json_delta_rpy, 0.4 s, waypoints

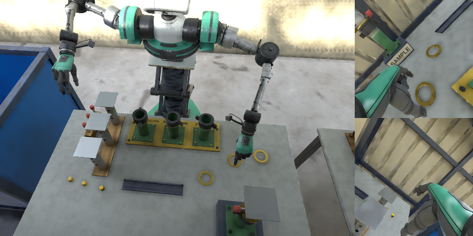R 492 -361 389, 46 6 -89, 88 12 46, 94, tips 15 -8 124, 24 101 125, 6 102 125, -10 40 66, -21 39 60. L 550 412 67, 1 0 -100, -99 15 -1, 60, tips 15 5 124, 15 -98 125, 6 -43 74, -10 -40 66, -21 -39 60. Base. Camera 1081 197 1074, -58 -9 -81, -14 99 -1

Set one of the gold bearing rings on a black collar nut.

{"right": {"position": {"x": 0.8, "y": -9.2, "z": 3.3}, "rotation": {"roll": 0.2, "pitch": -0.8, "yaw": -1.7}, "grip": 0.99, "thumb": {"thumb_x": 0.1, "thumb_y": -0.1, "thumb_z": 0.2}, "middle": {"middle_x": 0.4, "middle_y": 0.3, "middle_z": 0.1}, "ring": {"ring_x": -0.1, "ring_y": -0.2, "ring_z": -1.0}, "little": {"little_x": 0.3, "little_y": -0.1, "little_z": 0.1}}, "left": {"position": {"x": 2.0, "y": 1.2, "z": -7.5}, "rotation": {"roll": 0.1, "pitch": -0.4, "yaw": 0.2}, "thumb": {"thumb_x": 0.0, "thumb_y": 0.5, "thumb_z": 0.4}, "index": {"index_x": 0.1, "index_y": -0.2, "index_z": 0.3}, "middle": {"middle_x": 0.0, "middle_y": -0.2, "middle_z": -0.5}, "ring": {"ring_x": 0.1, "ring_y": -0.1, "ring_z": -0.2}, "little": {"little_x": 0.7, "little_y": 0.0, "little_z": -0.6}}, "base": {"forward": 0.1, "left": -0.2, "turn_left": 0.0}}
